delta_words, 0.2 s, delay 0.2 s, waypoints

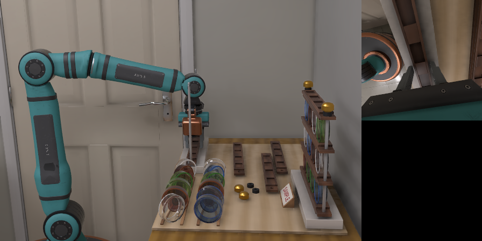R 35 501 1703, 0 100 0, 100 0 -10, 43. Camera 560, -1 23 97, 100 3 0

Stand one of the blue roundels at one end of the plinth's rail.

R right 57 up 92 near 111 ccw 19
